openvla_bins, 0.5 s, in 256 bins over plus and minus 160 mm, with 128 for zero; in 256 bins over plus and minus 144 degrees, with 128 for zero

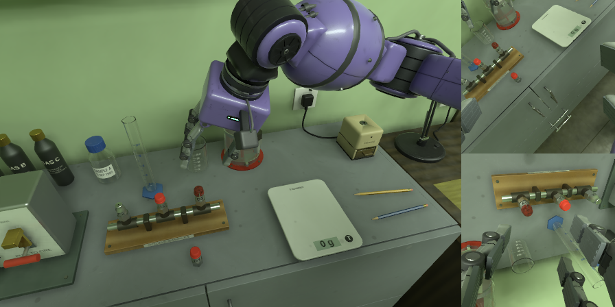R -39 -4 496, -33 56 76, -94 -23 -24, 64. L -26 165 198, 24 -2 97, 92 32 -22, 128. Camera 1456, -3 -75 -66

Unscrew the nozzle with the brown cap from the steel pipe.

112 158 161 116 148 154 127 128 128 128 128 128 128 255
